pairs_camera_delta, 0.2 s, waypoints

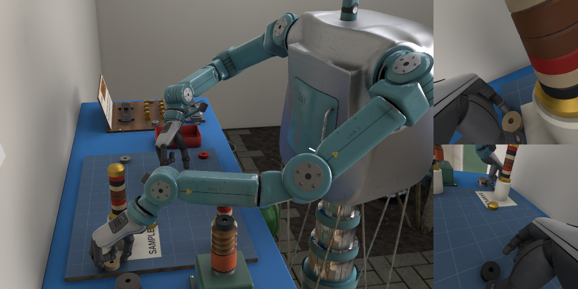R -111 70 1364, 31 94 14, -66 31 -68, 31, tips 15 15 124, 15 78 125, 6 43 74. L -226 250 1032, -11 81 58, 88 -19 44, 21, tips 15 -21 124, 15 -71 125, 6 -43 74. Base. Camera 696, 1 -91 -42

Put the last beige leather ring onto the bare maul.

R: position x=+0 y=+0 z=-1 grip=-1 thumb thumb_x=+0 thumb_y=+0 thumb_z=+0 index index_x=+0 index_y=+0 index_z=+0 middle middle_x=+0 middle_y=+0 middle_z=+0 | L: position x=+0 y=+2 z=+1 rotation rx=-0.1 ry=+0.1 rz=+0.1 grip=-6 thumb thumb_x=+0 thumb_y=-4 thumb_z=+0 index index_x=+0 index_y=+5 index_z=+0 middle middle_x=+0 middle_y=+0 middle_z=-1 | base forward=-1 left=+0 turn_left=+0.0
